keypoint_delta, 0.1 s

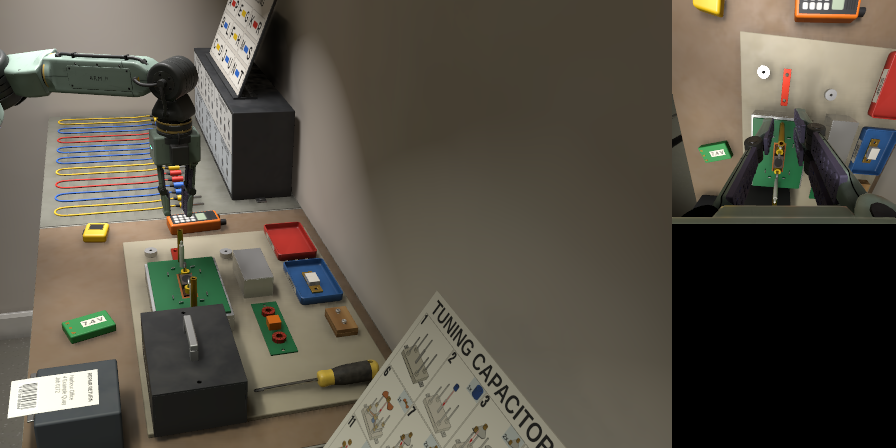R -261 599 1220, 0 100 0, 92 0 40, 25. Base. Camera 750, 3 45 89, 100 -7 0

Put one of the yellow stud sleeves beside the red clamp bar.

R515501452503500494496500506 B500500500
